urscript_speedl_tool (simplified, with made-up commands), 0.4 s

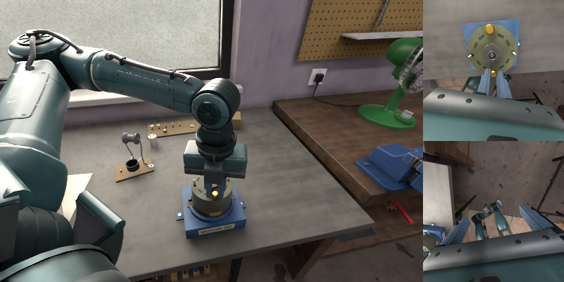R 395 240 37, 0 100 1, 57 0 -82, 110. L 8 336 256, 0 100 0, 99 0 -11, 15. Base. Camera 473, 0 61 79, 100 0 0

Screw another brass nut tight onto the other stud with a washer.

right: speedl(in_tool([0.000, 0.000, 0.000, 0.00, 0.00, 0.00]), a=5)
right: rq_move(0)
left: speedl(in_tool([0.000, 0.000, 0.000, 0.00, 0.00, 1.78]), a=5)
left: rq_move(255)
set_base([0.000, 0.000, 0.000])
